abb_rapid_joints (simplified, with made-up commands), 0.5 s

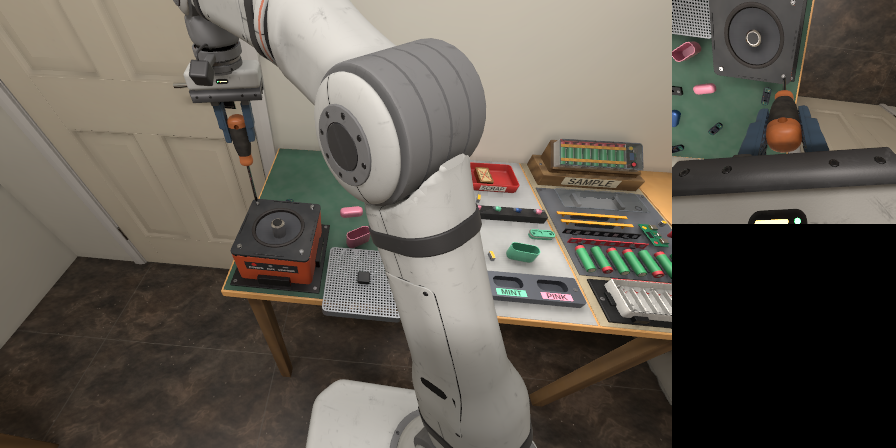R joints -45 26 65 0 89 31, 473 409 273, 0 0 -100, -24 97 0, 31. Torso joints 352. Base. Head 8 48. Camera 2 161 579, 66 9 -74, 14 -99 0
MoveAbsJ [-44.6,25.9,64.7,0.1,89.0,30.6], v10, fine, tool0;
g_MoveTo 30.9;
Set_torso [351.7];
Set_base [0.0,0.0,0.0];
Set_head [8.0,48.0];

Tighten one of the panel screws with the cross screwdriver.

MoveAbsJ [-45.1,26.1,64.5,0.0,89.3,-35.5], v10, fine, tool0;
g_MoveTo 21.6;
